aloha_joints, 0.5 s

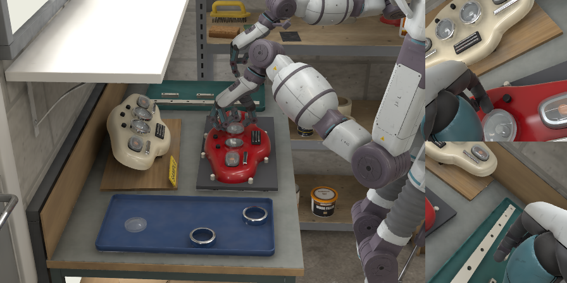R joints -11 52 8 129 41 -61 17, 464 -390 120, 0 0 -100, 98 18 0, 23, tips 21 28 153, 23 88 155, 8 54 93. L joints 21 2 -42 114 -19 -102 50, 492 -77 62, -13 -1 -99, -96 -25 13, 29, tips 24 -24 136, 24 -91 136, 9 -56 79. Torso joints 539. Base. Camera 451 1592 925, 6 -88 -48, -100 -6 -1
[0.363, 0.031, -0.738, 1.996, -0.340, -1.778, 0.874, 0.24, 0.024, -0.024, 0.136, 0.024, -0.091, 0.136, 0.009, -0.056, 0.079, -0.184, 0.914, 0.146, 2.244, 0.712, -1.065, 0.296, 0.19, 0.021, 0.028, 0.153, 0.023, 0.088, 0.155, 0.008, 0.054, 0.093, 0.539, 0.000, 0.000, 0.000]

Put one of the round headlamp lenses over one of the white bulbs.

[0.359, 0.033, -0.737, 1.990, -0.340, -1.769, 0.877, 0.22, 0.024, -0.025, 0.136, 0.024, -0.090, 0.136, 0.009, -0.056, 0.079, -0.184, 0.914, 0.146, 2.244, 0.712, -1.065, 0.296, 0.19, 0.021, 0.028, 0.153, 0.022, 0.088, 0.155, 0.008, 0.055, 0.093, 0.539, 0.000, 0.000, 0.000]
